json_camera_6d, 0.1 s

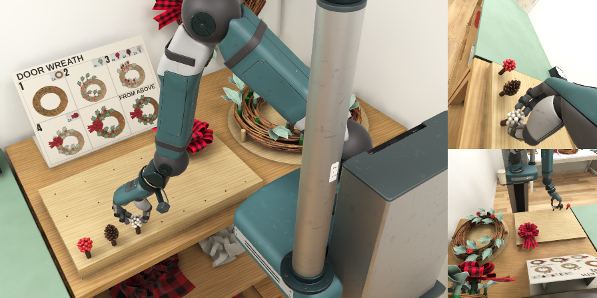R -217 170 1188, 5 70 72, -99 -6 12, 26, tips 15 26 124, 24 67 125, 5 67 125. Base. Camera 940, -3 -77 -64
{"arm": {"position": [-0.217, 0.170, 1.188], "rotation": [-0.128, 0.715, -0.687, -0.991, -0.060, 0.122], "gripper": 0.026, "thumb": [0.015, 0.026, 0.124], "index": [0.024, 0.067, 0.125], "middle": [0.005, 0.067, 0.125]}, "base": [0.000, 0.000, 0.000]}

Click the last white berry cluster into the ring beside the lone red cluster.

{"arm": {"position": [-0.217, 0.169, 1.188], "rotation": [-0.127, 0.715, -0.688, -0.991, -0.060, 0.121], "gripper": 0.011, "thumb": [0.019, 0.062, 0.108], "index": [0.021, 0.047, 0.118], "middle": [0.005, 0.048, 0.116]}, "base": [0.000, 0.000, 0.000]}
